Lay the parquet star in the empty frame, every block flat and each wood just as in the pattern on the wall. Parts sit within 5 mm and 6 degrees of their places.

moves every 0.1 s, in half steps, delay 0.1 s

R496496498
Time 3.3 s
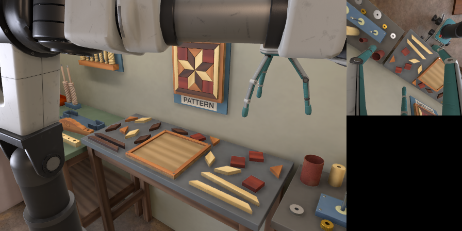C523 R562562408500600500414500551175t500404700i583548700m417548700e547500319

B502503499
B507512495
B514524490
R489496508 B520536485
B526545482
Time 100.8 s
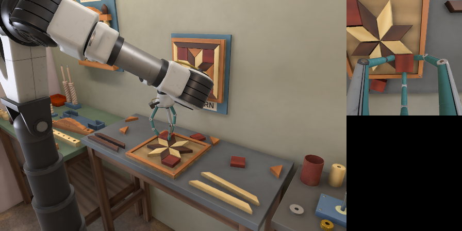C523 R484628497500600500466500594058t500463699i532518699m472516700e505546408

R496494498t500498500i502501500m498501500
R498488499501502498500t500498500i502501500m498502500
R504478500502506496500t500496500i504502500m494503500
R513472500503510495500t500497500i502501500m494504500
R532472504506514489500
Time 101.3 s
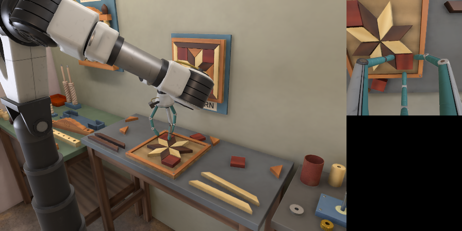C523 R484627497500600501467499594065t500460699i535520700m469518700e505546408

R552478505509518484500m498501500
R575486509514520478500m499500500
R593494510519522474500
R603498511522522469500
R609500509524522468500
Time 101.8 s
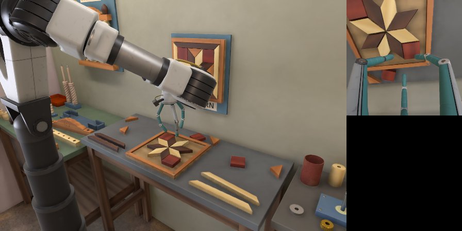C523 R496623499511599507477496597070t500458699i536521700m464521700e507545405

R608504511524522468500
R603510511525522471500e499502468
R586514510522522476500
R567516507519520481500
R541514504515516490500
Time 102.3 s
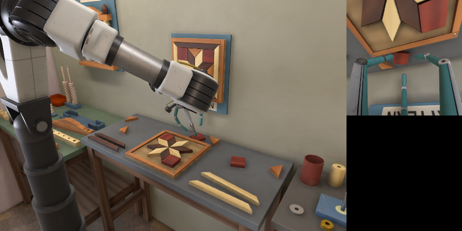C523 R518625501532593518490484598070t500458699i536521700m464521700e507545399

R522510501510512494500
hold
R502500501
hold
hold
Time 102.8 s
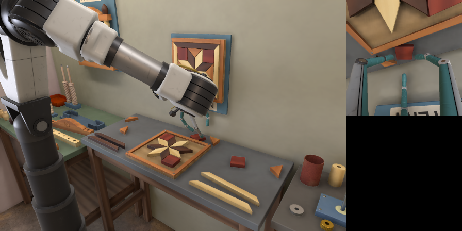C523 R524627502537590522497478597070t500458699i536521700m464521700e506547397

hold
R497506501
R498514499
R498524499
R498526499
R497522501
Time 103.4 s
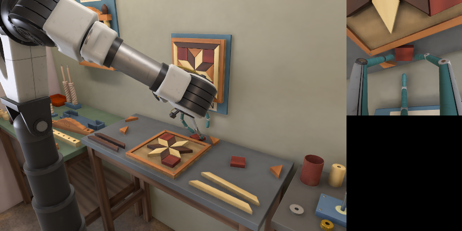C523 R524629502537590522497477597070t500458699i536521700m464521700e505548397

R497516501
R497508501
hold
hold
hold
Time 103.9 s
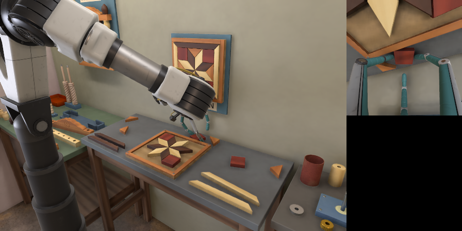C523 R524632502537590522497477597070t500458699i536521700m464521700e504549398

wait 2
Rt500505500i496498500m504497500
R496498500
Rt500505500i496498500m504498500
Rt500501500i499499500
Rt500505499i494496499m506497499
R496496498t500507499i491494498m509495498
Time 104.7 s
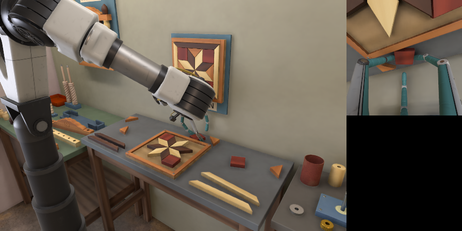C523 R524632502537590522497478597062t500463700i533519700m468518700e504549398

R496492498
R496484498t500508499i491492498m506497499
R498468499t500508499
R496452498i492491499m502499500
R488442484498494499500t500507499i493490499
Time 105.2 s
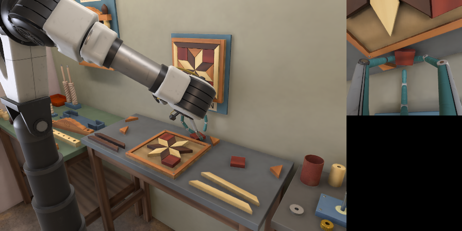C523 R524630502537590522497477597051t500465699i530520699m478513698e505549397

R475440463498488499500t500505499i495491499m498501500
R457454429497478501500t500504500i497492499m496502501
R444470399499472502500t500503500i498493499m495503501e517452386
R443488382503466504500e512442365
R449498385504464505500t500506499i494493499m501499500
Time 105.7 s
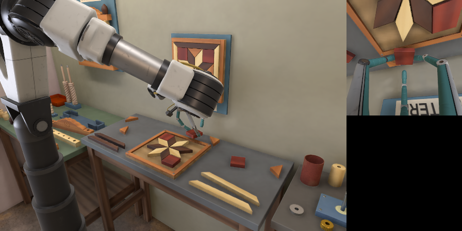C523 R518621492535590525486478597055t500464700i531519700m475515699e507543387

R468508412503464504500t500508498i491492498m504497499
R487510445502464501500
R501510478499470497500
R506508497497478496500t500506499i493491498
Rm499501500
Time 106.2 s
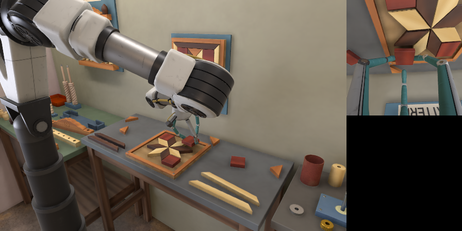C523 R513623479527590534465477591051t500465699i531520700m478512698e508534368

R503500504498494499500t500505499i494492498
R499498502i495492499m498502501
Ri494492498m499501500
Rt500507499i492490498m501499500
Rm502498499
R498498499
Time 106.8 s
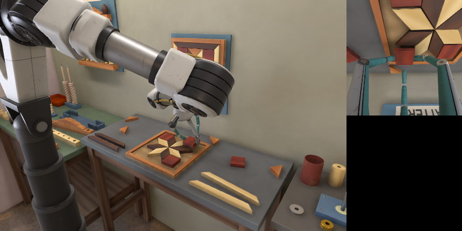C523 R514624479526590534461478589052t500465699i531519700m477513698e508534368

R496504498500498500500
R497508496m501500500
R496510495
R495508497501498498500
R492506498
R489502499i493491498m499501500
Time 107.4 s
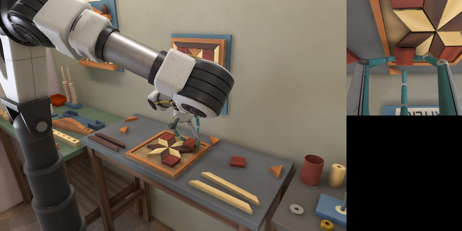C523 R514625479526590534460478589051t500465699i531519700m479512697e508534368

R489500499t500506499i494491498
hold
Rt500507499i493490498
Ri492490498m501499500
hold
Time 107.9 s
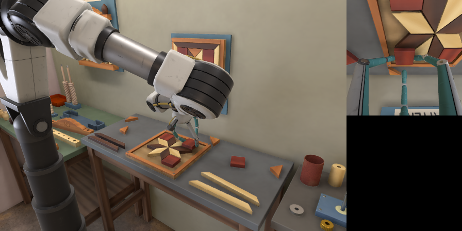C523 R513626479526590535460478589052t500464699i531519700m478513697e508535368

hold
R496498500t500504500i496495499
Rt500501500i500500501m499501500
Rt500499500i501500500m498501500
R496496500t500498500i502501500m497502500
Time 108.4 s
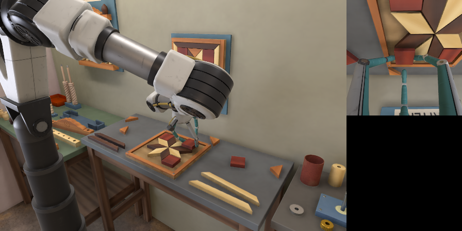C523 R512626479526590535460477589053t500464699i532520700m478513697e508535368

Rt500497500m497502500
Rt500497500i502501500m497502500
Rt500493500i506503500m488507501
Rt500495500i505502500m488507502
Rm490506501
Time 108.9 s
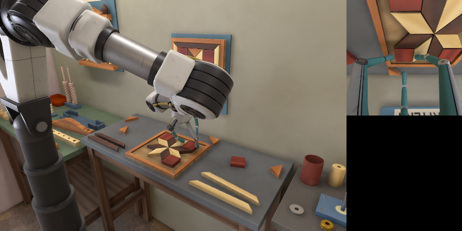C523 R512626479526590535460477589067t500457699i536522700m469518698e508535368

Rm495502501
Rm498501500
R498494499i502499499
R501488498
R509482491496494500500
R523480483490490501500i500501500
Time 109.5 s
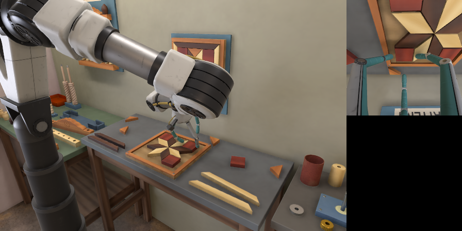C523 R512625478526590535460478589075t500456699i539522699m462522699e508534368

R549484465484486505500
R573490449477482508500
R597492435473480512500
R610494428469480515500
R618496421468480517500
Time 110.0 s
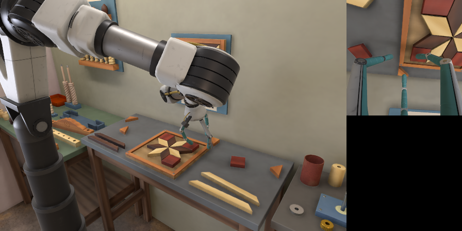C523 R524624470519595525451487586075t500456699i539523699m462522699e510527365

R619498419467480518500
R617504420469480519500
R609512425472478519500
R591518438477478517500e513496539
R570520452482478513500
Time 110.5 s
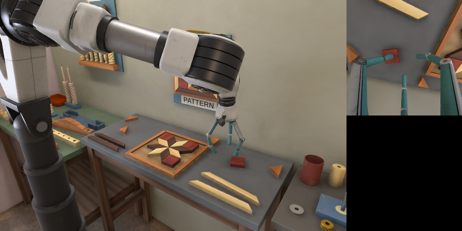C523 R547625453505600507441497581075t500456699i539523699m462522699e512521367

R545516468487482507500
R524510481492488502500
hold
R502500496498496499500
hold
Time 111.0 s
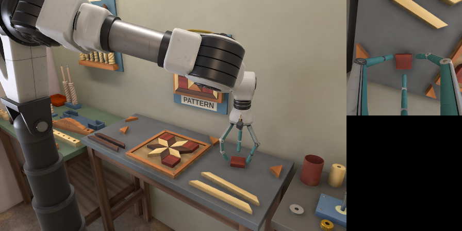C523 R554628448500600500434500575075t500456699i539523699m462522699e513521371

hold
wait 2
R496506498
R496514498
R496522498
R496524498
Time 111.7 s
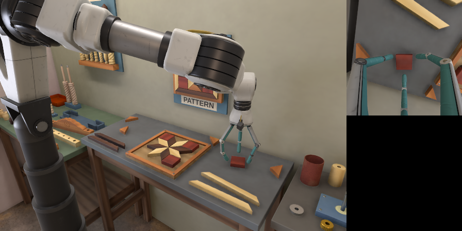C523 R554629447500600500433500574075t500456699i539523699m462522699e513522372

R496520498
R496514498
R496508498
hold
hold
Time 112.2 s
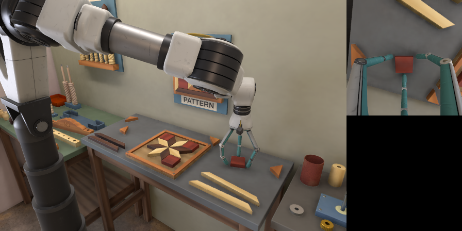C523 R554634447500600500433500574075t500456699i539523699m462522699e513524373

hold
hold
Rt500505500i495497500m504498500
Ri491495500
Rt500505500i496497500m504498500
Rt500505500i496498500m504498500
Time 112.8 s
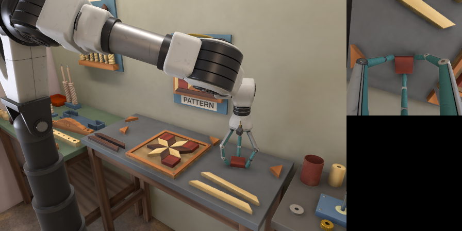C523 R554634447500600500433500574066t500461699i533519699m465520699e513524373

Rt500505500i497498500m504498500
Rt500500501m504497500
Rt500503499i495497499m504497499
Rt500505499i493495499m506496499
R497494501t500507498m505498499
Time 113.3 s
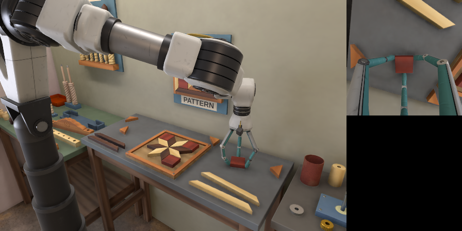C523 R554634447500600500433500574060t500463700i531519699m468518699e513524373

R497488501t500507499i493494499m505497499
R493476501500496500500
R485460503500488500500m505497499
R467446507500478500500
R440440513500468500500
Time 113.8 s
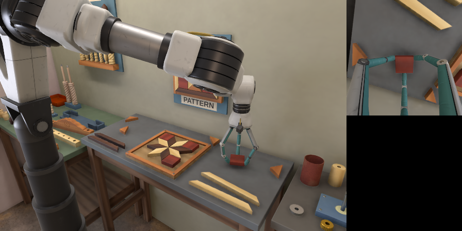C523 R553631447500600500431500572059t500464699i531519700m469518699e513523372

R412446523500460500500
R386460529500458500500
R368474533500456500500
R356486533499456502500
R354492534499454502500i494493498
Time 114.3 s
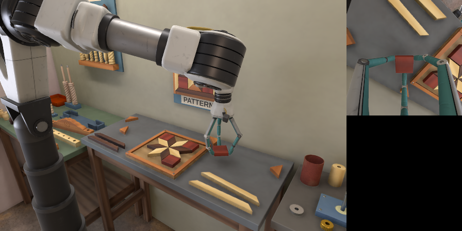C523 R535623452501600500414500552059t500464699i531519700m469518699e513520368

R353496536500454500500
R353498536500454500500e502516522
R350498537502456501500
R351496535501456503500
R351498535501456503500
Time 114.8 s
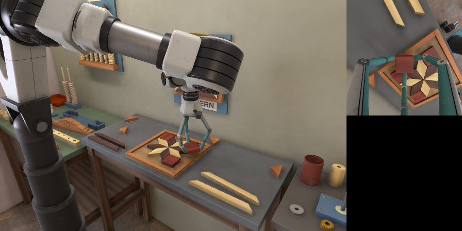C523 R507622459501600500403501524059t500464699i532518699m469518699e513523371

R353498536499454502500
R353498536500454500500
R355500535500454500500
R359504532500456500500
R375508529502456501500
